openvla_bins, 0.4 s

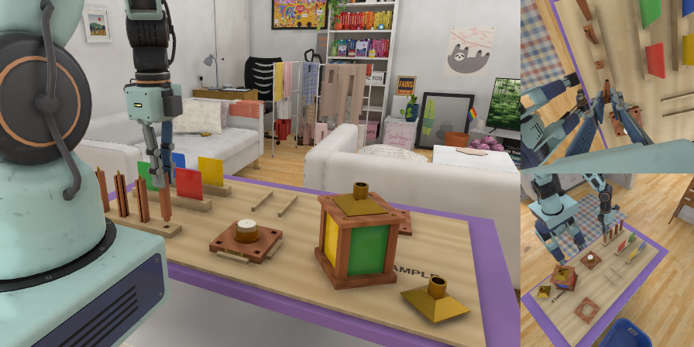R -200 5 755, 0 94 34, 42 -31 85, 15. Base. Camera 406, 0 -94 -34

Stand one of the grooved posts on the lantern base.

173 113 98 128 128 128 0 128 128 128
